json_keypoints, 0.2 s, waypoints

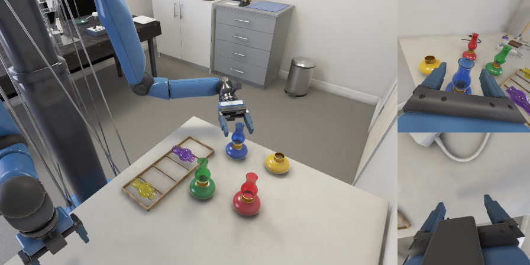R 415 -259 54, 0 0 -100, 0 -100 0, 94. L 510 344 105, 75 -61 -25, -63 -78 0, 79. Base. Camera 839 -258 654, -50 59 -64, 76 65 0
{"right": {"points": [415.0, -259.2, 173.5, 415.2, -202.1, 53.6, 414.9, -316.1, 53.5]}, "left": {"points": [419.7, 416.6, 135.2, 479.0, 305.2, 104.8, 541.0, 382.2, 104.4]}, "base": [0.0, 0.0, 0.000]}

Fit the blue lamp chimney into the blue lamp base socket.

{"right": {"points": [414.8, -259.3, 173.6, 415.0, -202.2, 53.6, 414.8, -316.2, 53.5]}, "left": {"points": [402.1, 431.8, 172.8, 461.2, 320.2, 142.7, 523.3, 397.2, 141.9]}, "base": [-0.2, 0.1, 0.000]}
